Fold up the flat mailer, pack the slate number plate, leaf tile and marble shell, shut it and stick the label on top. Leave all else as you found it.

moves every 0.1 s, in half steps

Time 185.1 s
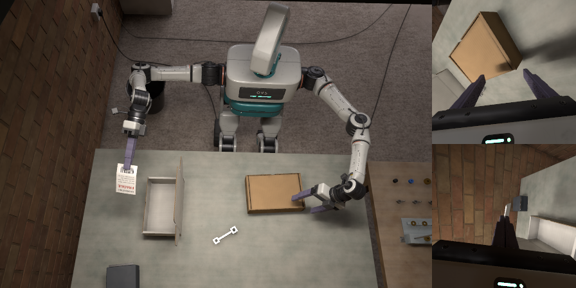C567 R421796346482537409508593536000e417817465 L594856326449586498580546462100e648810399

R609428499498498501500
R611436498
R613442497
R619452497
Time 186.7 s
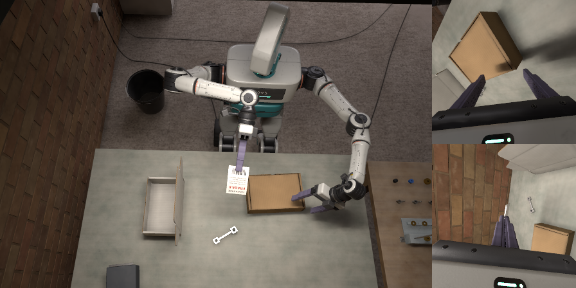C567 R525798344487555417505583555000e464772426 L594857326449586498580546462100e648810399

R606578495518490498500 L500500500
R603584494518490498500 L498506501
R601586493518490498500 L498512501
R596592497520490498500 L498516501
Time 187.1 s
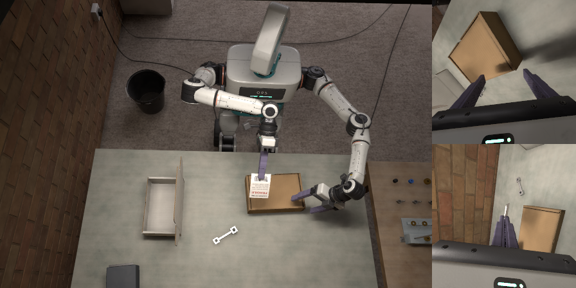C567 R548816343492566426501575566000e481776415 L594858326449586498580546462100e648811399

R590594498521490500500 L497516499
R573584498516490499500 L496514499
R554568497514492498500 L496514499499500498500
R527538500 L498508501
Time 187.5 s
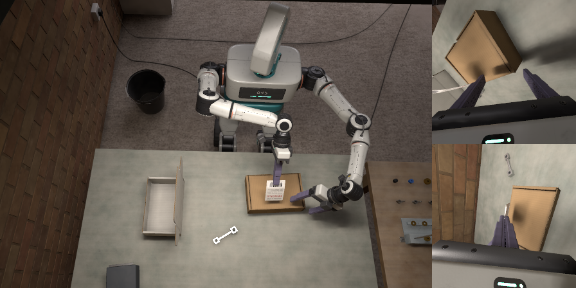C567 R563832343497575434497566575000e494784408 L593861326450586498580546462100e649812399

R508512499502498499500
hold
L500500500
hold
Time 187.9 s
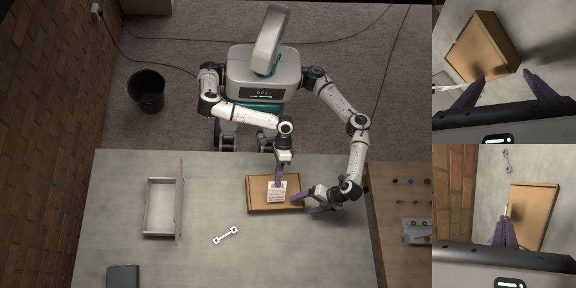C567 R565836342498577436497564577000e494784407 L593861326450587498581545462100e649812399

hold
hold
hold
hold
R500524500
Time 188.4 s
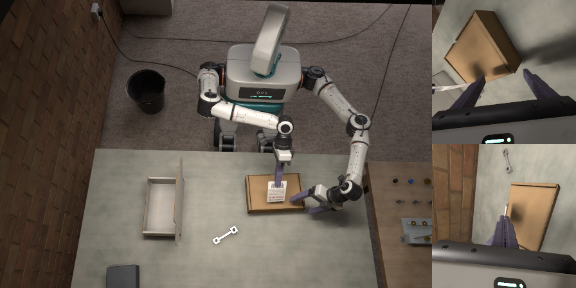C567 R565836342498576436497564576000e494784407 L593861326450587498581545462100e649812399

R501546502
R500544500
R499532504
R499532517492500501500e494498502
